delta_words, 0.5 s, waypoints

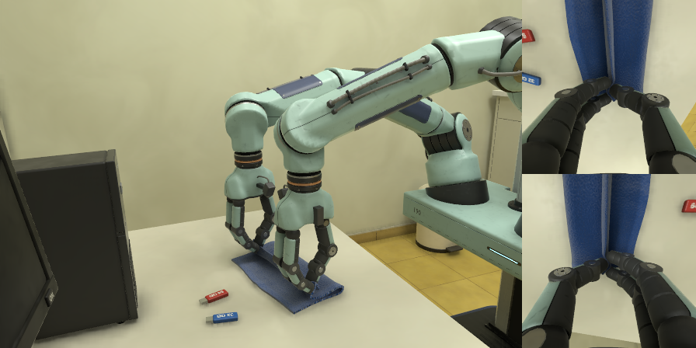R -36 405 854, 0 100 0, -87 0 -50, 0, tips 0 -13 177, 15 5 178, -15 5 178. L 65 405 687, 0 100 0, 87 0 50, 0, tips 0 12 176, 15 -6 178, -15 -6 178. Camera 1208, -1 28 96, 100 5 0

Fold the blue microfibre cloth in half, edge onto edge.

R left 3 down 2 near 2 tipaway 0 open 36t500483500i500524500m500524500 L left 3 down 2 near 1 tipaway 0 open 36t500518501i500477499m500476500
